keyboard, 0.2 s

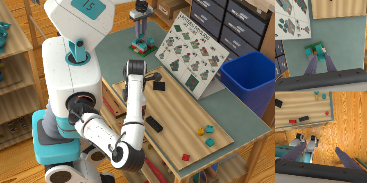R 19 1083 940, 0 100 0, 25 0 -97, 128. L 53 1277 1756, 0 100 -2, -82 -1 -57, 30. Base. Camera 2146, 2 70 71, 100 -3 0

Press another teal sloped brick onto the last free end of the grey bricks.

L> d11 f6 w41 q5 x30
